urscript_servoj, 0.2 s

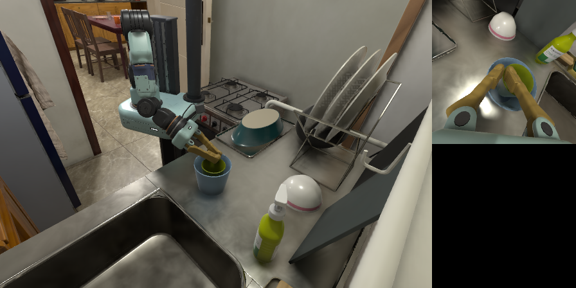R joints -39 30 129 -68 -49 -164, 233 338 94, -4 86 -52, 99 11 9, 2. Torso joints 733. Camera 698 486 493, -77 -25 -59, -34 94 5
servoj([-0.6743, 0.5215, 2.2566, -1.1831, -0.8509, -2.8556])
rq_move(250)
set_torso([0.733])

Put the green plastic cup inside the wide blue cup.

servoj([-0.6753, 0.5213, 2.2564, -1.1824, -0.8501, -2.8552])
rq_move(212)
